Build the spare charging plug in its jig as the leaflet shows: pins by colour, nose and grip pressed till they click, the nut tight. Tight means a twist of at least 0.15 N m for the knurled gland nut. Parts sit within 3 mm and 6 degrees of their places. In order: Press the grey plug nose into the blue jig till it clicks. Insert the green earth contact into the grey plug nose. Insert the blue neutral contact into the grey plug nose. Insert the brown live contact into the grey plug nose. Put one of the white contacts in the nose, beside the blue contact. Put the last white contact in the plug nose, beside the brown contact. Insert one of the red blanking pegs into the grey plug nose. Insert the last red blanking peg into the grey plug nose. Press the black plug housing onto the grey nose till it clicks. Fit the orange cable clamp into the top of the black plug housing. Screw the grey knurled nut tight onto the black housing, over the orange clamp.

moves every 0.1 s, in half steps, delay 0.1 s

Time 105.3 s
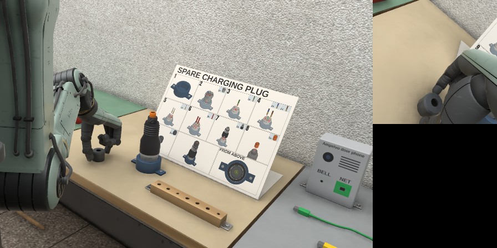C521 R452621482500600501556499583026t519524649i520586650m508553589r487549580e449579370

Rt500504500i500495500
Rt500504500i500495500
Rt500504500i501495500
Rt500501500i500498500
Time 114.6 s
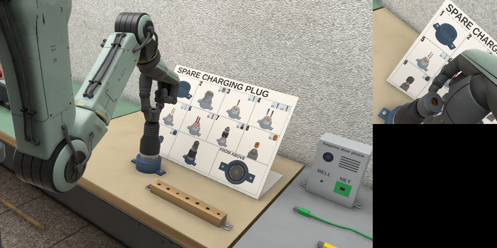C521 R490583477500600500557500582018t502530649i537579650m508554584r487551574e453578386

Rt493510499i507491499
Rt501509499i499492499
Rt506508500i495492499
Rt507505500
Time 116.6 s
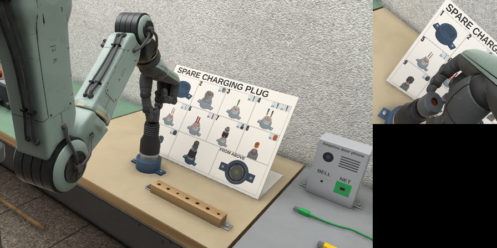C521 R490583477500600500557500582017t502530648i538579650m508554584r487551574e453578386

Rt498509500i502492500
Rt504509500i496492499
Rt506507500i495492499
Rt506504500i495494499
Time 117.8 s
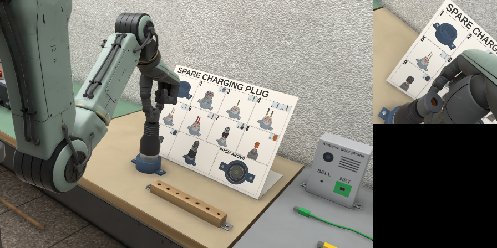C521 R490583477500600500557500582018t516530649i523581651m508554584r487551574e453578386

Rt504498499i497501499
Rt501496499i499504499
Rt499496499i502503499
Rt492498500i508501500
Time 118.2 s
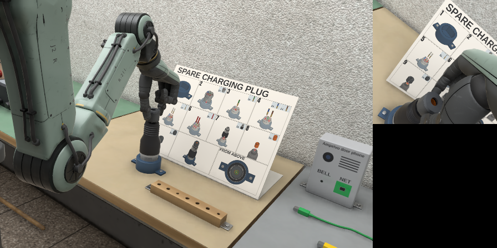C521 R490583477500600500557500582023t519526648i521584650m508554584r487551574e453578386

R500500500t484504500i515496500
Rt480509500i518491500
Rt486511500i514490500
Rt494510500i505491500
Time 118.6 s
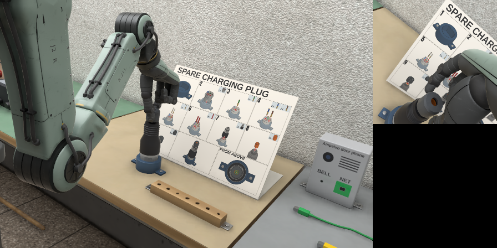C521 R490583477500600500557500582013t499533648i540577650m508554584r487551574e453578386

Rt502509500i498492499
Rt506508500i495492499
Rt506504500i495494499
Rt507502500i495495499
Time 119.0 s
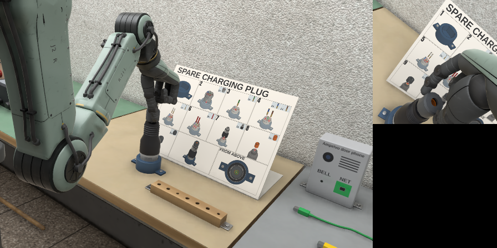C521 R490583477500600500557500582005t500539648i540573651m508554584r487551574e453578386

Rt508501500i494496498
Rt509500500i492497498
Rt511500500i491498498
Rt512501499i490497498
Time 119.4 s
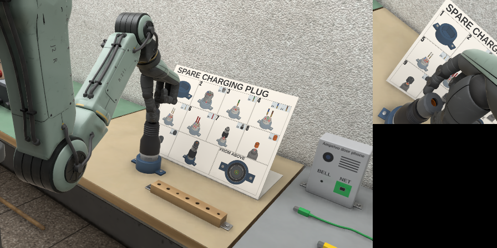C521 R490583477500600500557500582012t506534649i534577651m508554584r487551574e453578386

Rt513502499i491496498
Rt512504499i492495498
Rt510505499i494494499
Rt505499500i496500500
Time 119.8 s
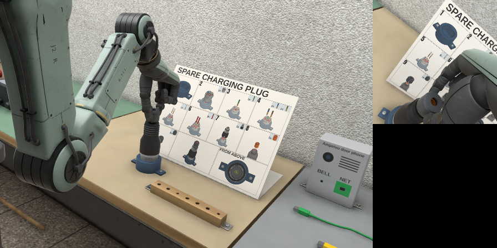C521 R490583477500600500557500582018t518530649i523581650m508554584r487551574e453578386

Rt503496500i498503500
Rt501496499i500503499
Rt495497499i505502499
R500500500t486501500i512498500
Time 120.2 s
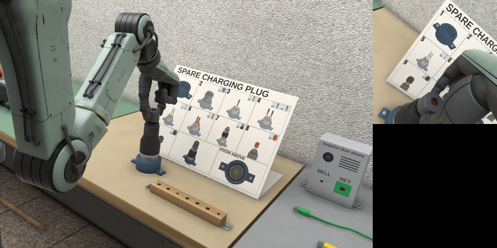C521 R490583477500600500557500582024t519526648i522584650m508554584r487551574e453578386

Rt481507500i518493500
Rt482511500i516490500
Rt491511500i509491500
Rt499509500i500492499
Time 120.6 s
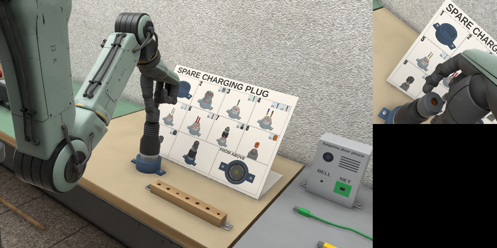C521 R490583477500600500557500582011t498534648i542575650m508554584r487551574e453578386

Rt506508500i496492499
Rt507505500i495493499
Rt506503500i495494499
Rt507502500i494496498
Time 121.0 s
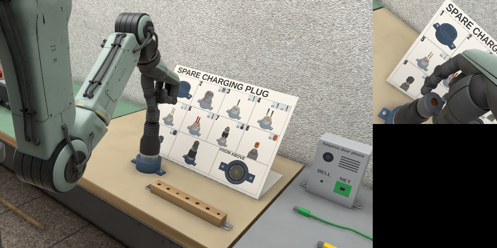C521 R490583477500600500557500582006t501538648i540573651m508554584r487551574e453578386

Rt508501500i493497498
Rt510500499i491498498
Rt512501499i491497498
Rt513502499i490496498
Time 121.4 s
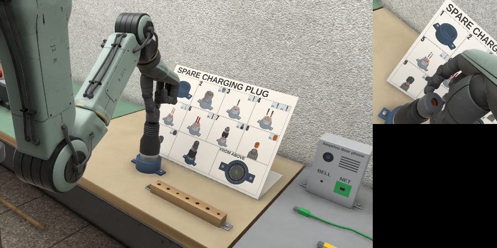C521 R490583477500600500557500582014t507533648i532579651m508554584r487551574e453578386

Rt512503499i491495498
Rt511505499i492494498
Rt507500500i495499500
Rt504498500i498501500
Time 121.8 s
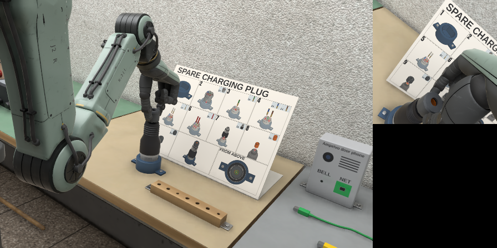C521 R490583477500600500557500582019t518529649i521581650m508554584r487551574e453578386

Rt502496500i500504500
Rt498496499i503503499
Rt490499500i510500500
Rt482505500i516495500
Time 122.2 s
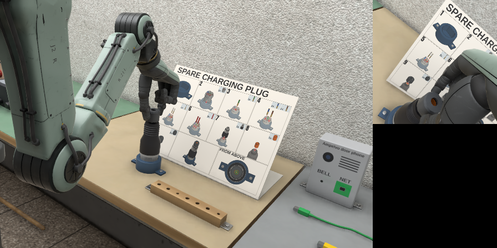C521 R490583477500600500557500582024t517525648i525584650m508554584r487551574e453578386

Rt481510500i518490500
Rt487511500i512490500
Rt496510499i503491499
Rt504509500i497492499
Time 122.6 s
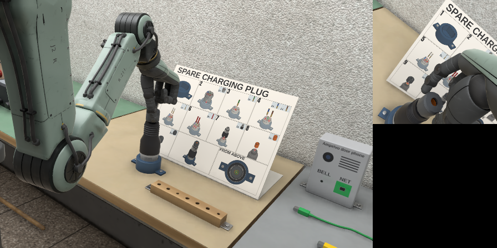C521 R490583477500600500557500582008t498536649i542574650m508554584r487551574e453578386

Rt506508500i494492499
Rt506503500i495494499
Rt507502500i495495499
Rt508501500i494496498
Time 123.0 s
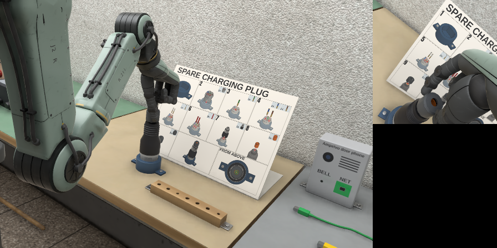C521 R490583477500600500557500582006t501538648i539573651m508554584r487551574e453578386

Rt510500500i492497498
Rt511500499i490498498
Rt513501499i490497498
Rt512503499i490496498
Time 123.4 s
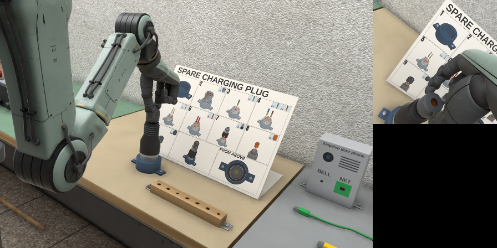C521 R490583477500600500557500582015t509532648i530579651m508554584r487551574e453578386

Rt512504499i492494498
Ri494494498
Rt505499499i497500499
Rt502496500i499503500
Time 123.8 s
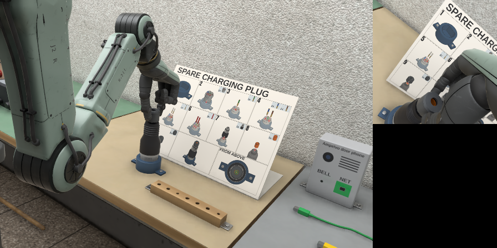C521 R490583477500600500557500582019t519529649i521581650m508554584r487551574e453578386

Rt500496500i501504500
Rt494498500i507502500
R500500500t485502500i514497500
Rt480508500i518492500
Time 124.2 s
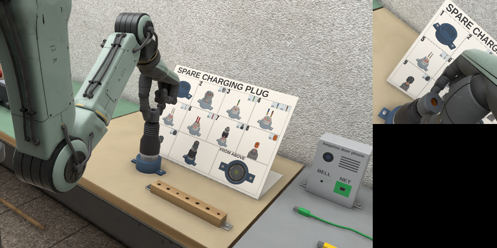C521 R490583477500600500557500582024t514526649i528584650m508554584r487551574e453578386

Rt483510500i515490500
Rt492510499i507491499
Rt501509499i499492499
Rt506509500i495492499
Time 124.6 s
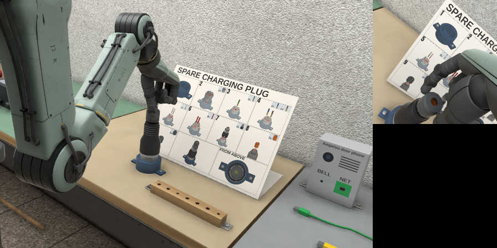C521 R490583477500600500557500582007t498537648i542573650m508554584r487551574e453578386

Rt507505500
Rt506503501i495495499
Rt507502500i494496498
Rt509500500i493497498
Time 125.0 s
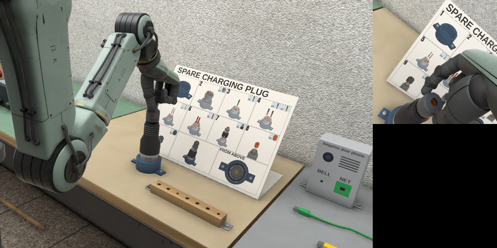C521 R490583477500600500557500582007t501538649i539574651m508554584r487551574e453578386

Rt511500499i491497498
Rt512500499i490497498
Rt513502499i490496498
Rt512504499i491495498
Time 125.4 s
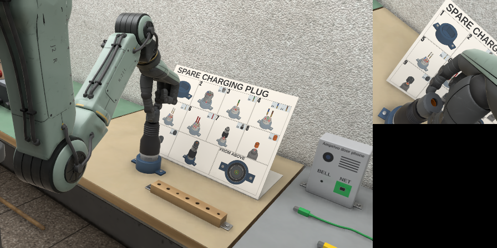C521 R490583477500600500557500582016t511531649i528580651m508554584r487551574e453578386

Rt510505499i493494499
Rt506499500i496499500
Rt503497500i498502500
Rt501496499i500503499
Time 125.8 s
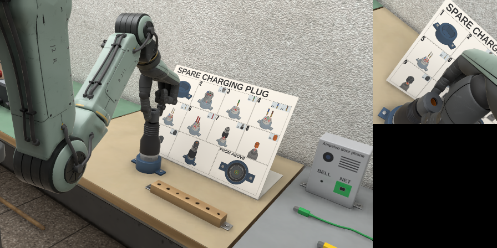C521 R490583477500600500557500582020t519528649i521582651m508554584r487551574e453578386

Rt497497499i504502499
R500500500t488500500i511499500
Rt481506500i517494500
Rt481510500i517491500
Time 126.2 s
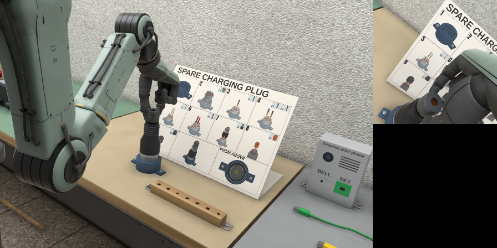C521 R490583477500600500557500582022t509527649i531582650m508554584r487551574e453578386

Rt489511500i511491500
Rt498509500i502492499
Rt505509500i496492499
Rt506507500i494492499
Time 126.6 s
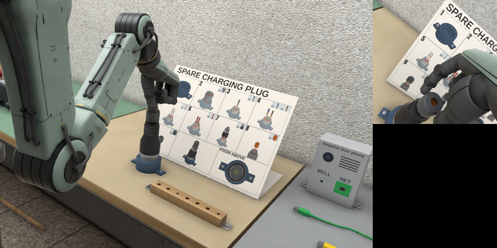C521 R490583477500600500557500582006t499538649i541573650m508554584r487551574e453578386

Rt506503500i495494499
Rt507502500i495495499
Rt509501500i494497498
Rt510500500i492497498
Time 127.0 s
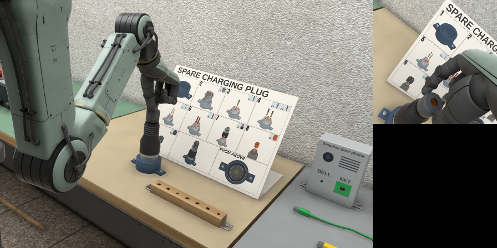C521 R490583477500600500557500582008t502537649i538575651m508554584r487551574e453578386

Rt512500499i491498498
Rt513501499i490497498
Rt512503499i490495498
Rt511504499i492494498
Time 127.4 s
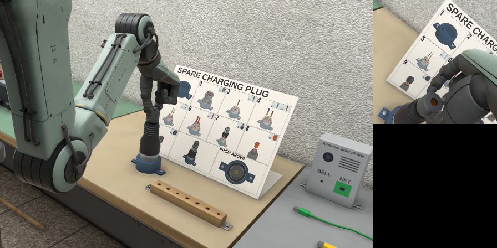C521 R490583477500600500557500582017t513530649i526580651m508554584r487551574e453578386

Ri495493498
Rt504498499i497501499
Rt502496500i499504500
Rt499496500i501504500
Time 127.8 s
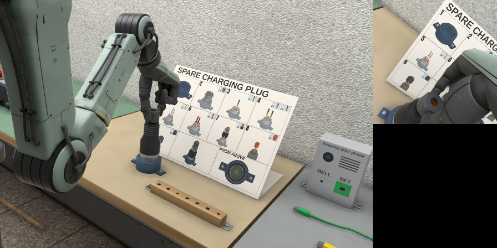C521 R490583477500600500557500582022t520527648i521583650m508554584r487551574e453578386

Rt492499500i508501500
R500500500t484504500i516496500
Rt481509500i519491500
Rt486510500i514490500
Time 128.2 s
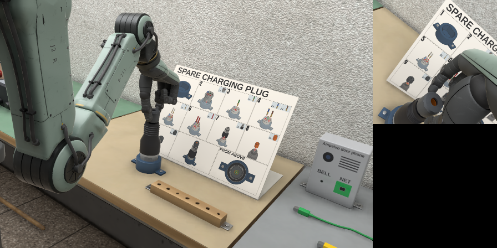C521 R490583477500600500557500582016t502531649i539579650m508554584r487551574e453578386

Rt494510499i505491499
Rt502509500i498492499
Rt506508500i495492499
Rt507504500i495494499
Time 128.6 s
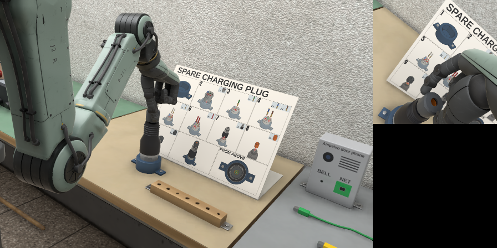C521 R490583477500600500557500582005t500539649i541573650m508554584r487551574e453578386

Rt506503500i494495499
Rt507501499i493496498
Rt509501500i492497498
Rt511500499i491497498
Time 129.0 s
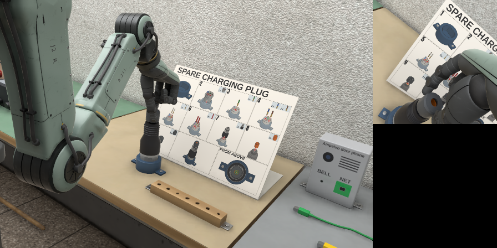C521 R490583477500600500557500582010t503536648i536576651m508554584r487551574e453578386

Rt513501499i491497498
Rt513502499i491496498
Rt512504499i492495498
Rt509505499i493494498
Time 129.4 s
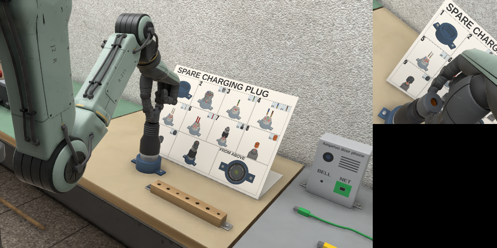C521 R490583477500600500557500582018t515530649i525581650m508554584r487551574e453578386

Rt505499500i496500500
Rt502496500i498503500
Rt501496500i500504500
Rt495497500i505502500
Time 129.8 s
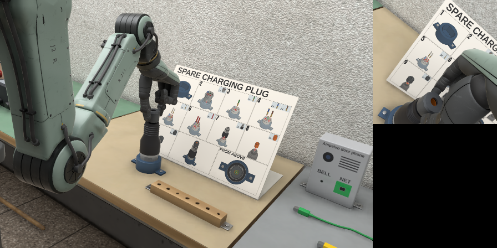C521 R490583477500600500557500582023t520527649i521584650m508554584r487551574e453578386

Rt487501500i513498500
Rt481507500i518493500
Rt482511500i516490500
Rt491511499i509490499
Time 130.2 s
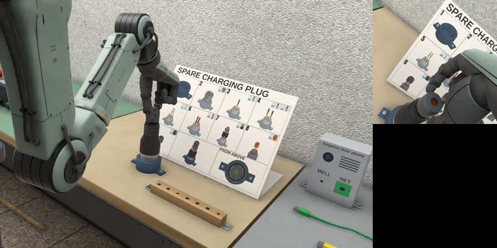C521 R490583477500600500557500582016t501531649i539579651m508554584r487551574e453578386

Rt500510499i501491499
Rt506509499i496492498
Rt507504500i495493499
Ri495495499
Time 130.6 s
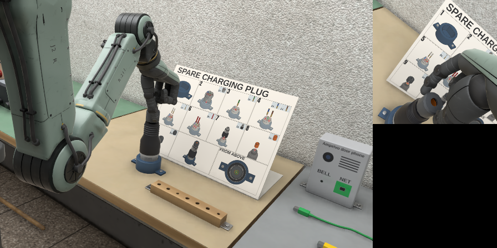C521 R490583477500600500557500582005t500539648i541573650m508554584r487551574e453578386

Rt507501500i494496499
Rt508501500i492497498
Rt510500500i491498498
Rt512501499i491497498
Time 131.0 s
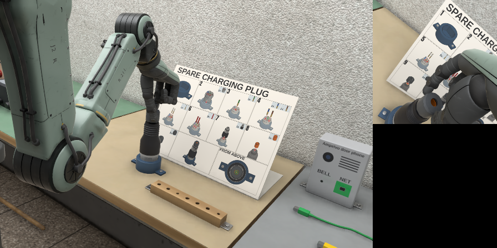C521 R490583477500600500557500583011t505535648i535577651m508554584r487551574e453578386

Rt513501499i491496498
Rt513503499i491495498
Rt511504499i492494498
Rt506499500i494499500
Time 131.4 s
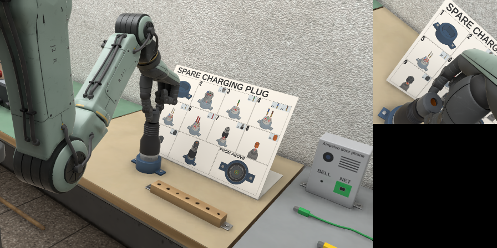C521 R490583477500600500557500582018t517530649i523581650m508554584r487551574e453578386

Rt503498500i497502500
Rt501496500i499504500
R500500500t498497500i503503500
Rt490499500i510500500
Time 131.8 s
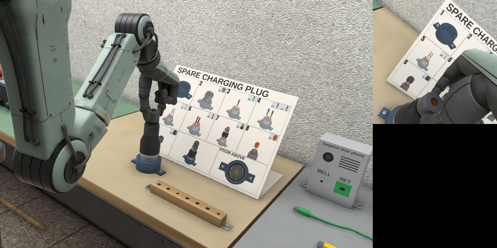C521 R490583477500600500557500582024t519526649i521584650m508554584r487551574e453578386

Rt483505500i517495500
Rt481510500i518490500
Rt487511499i512490499
Rt496510499i503491499
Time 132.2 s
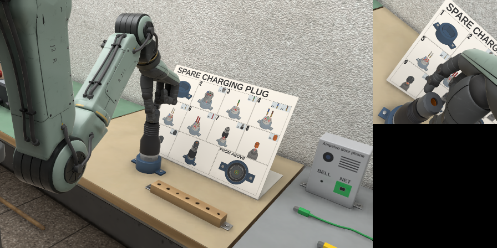C521 R490583477500600500557500582012t499533649i541576651m508554584r487551574e453578386

Rt504508500i497492499
Rt506507500i494492499
Rt506503501i495494499
Rt506502500i495495498
